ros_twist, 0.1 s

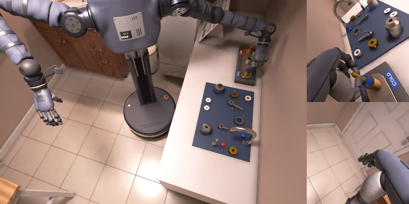R 351 -410 323, 0 0 -100, 100 0 0, 96, tips 15 -12 123, 21 106 124, 4 106 125, -13 107 122, -28 104 102. L 213 682 119, 8 -3 -100, -87 49 -9, 0, tips 17 -35 106, 19 -54 109, 7 -45 63, -11 -43 56, -22 -42 51. Base. Camera 800 -1 1011, -49 3 -87, 21 97 -8

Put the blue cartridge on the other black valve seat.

right_twist: {linear: {x: 0.000, y: 0.000, z: 0.000}, angular: {x: 0.00, y: 0.00, z: 0.00}}
right_gripper: {position: 0.096}
right_thumb: {thumb_x: 0.000, thumb_y: 0.000, thumb_z: 0.000}
right_index: {index_x: 0.000, index_y: 0.000, index_z: 0.000}
right_middle: {middle_x: 0.000, middle_y: 0.000, middle_z: 0.000}
right_ring: {ring_x: 0.000, ring_y: 0.000, ring_z: 0.000}
right_little: {little_x: 0.000, little_y: 0.000, little_z: 0.000}
left_twist: {linear: {x: 0.006, y: 0.001, z: -0.036}, angular: {x: 0.00, y: 0.00, z: 0.00}}
left_gripper: {position: 0.000}
left_thumb: {thumb_x: 0.000, thumb_y: 0.000, thumb_z: 0.000}
left_index: {index_x: 0.000, index_y: 0.000, index_z: 0.000}
left_middle: {middle_x: 0.000, middle_y: 0.000, middle_z: 0.000}
left_ring: {ring_x: 0.000, ring_y: 0.000, ring_z: 0.000}
left_little: {little_x: 0.000, little_y: 0.000, little_z: 0.000}
cmd_vel: {linear: {x: 0.000, y: 0.000}, angular: {z: 0.00}}
